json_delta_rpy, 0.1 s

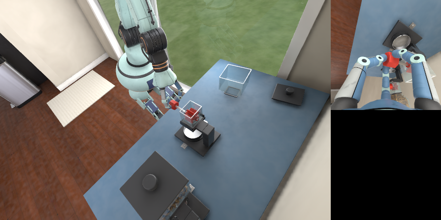R 376 -183 161, 25 -20 -95, 97 2 26, 22, tips 0 -5 145, 22 12 146, -23 13 146. Base. Camera 747 -443 686, -54 32 -78, 71 67 -22

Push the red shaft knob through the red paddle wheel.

{"arm": {"position": {"x": 4.0, "y": 0.0, "z": 0.1}, "rotation": {"roll": 0.5, "pitch": 0.0, "yaw": 0.0}, "grip": 0.05, "thumb": {"thumb_x": 0.0, "thumb_y": -1.7, "thumb_z": 0.3}, "index": {"index_x": -1.1, "index_y": 1.3, "index_z": 0.0}, "middle": {"middle_x": 1.0, "middle_y": 0.4, "middle_z": -0.9}}}
